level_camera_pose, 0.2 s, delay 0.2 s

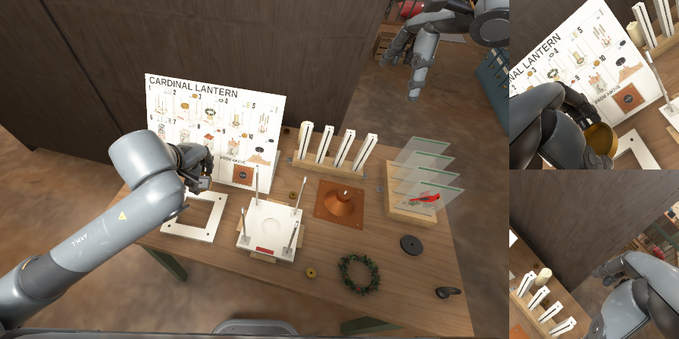R 276 246 410, 0 100 0, 2 0 100, 96, tips 17 -13 122, 29 106 123, 6 107 125, -18 107 121. L -128 462 323, 0 100 0, -21 0 -98, 45, tips 17 -16 123, 26 -76 125, 6 -77 125, -14 -42 56. Base. Head 1 53. Camera 1496, 0 80 60, 100 0 0
R569561353500600500502500600096t500500500i500500500m500500500r500500500 L468616331500600500479500402045t500500500i500500500m500500500r500500500 B500500500 E500500

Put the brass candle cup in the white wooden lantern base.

R569562353500600500502500600096 L493605324500600500478499402030t501487498i499506499m500506499
